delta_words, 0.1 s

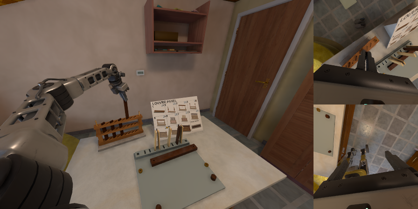R 347 173 -13, 0 100 0, 78 0 -63, 110. L -211 260 647, 18 93 33, 88 0 -48, 5. Base. Head 39 25. Camera 584, 0 42 91, 100 0 0

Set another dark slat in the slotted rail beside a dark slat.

R right 0 L down 24 close 5 B500500500
